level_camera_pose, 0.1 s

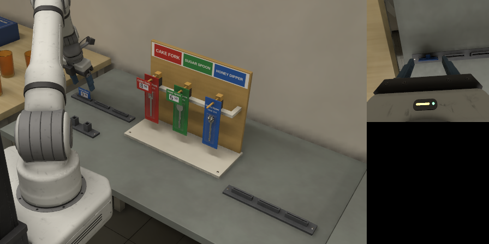R -331 861 1538, 15 96 22, 83 0 -56, 73. Camera 933, 3 55 83, 100 -5 0
R417715635515596522583500444073

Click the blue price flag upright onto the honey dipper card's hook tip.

R417716635
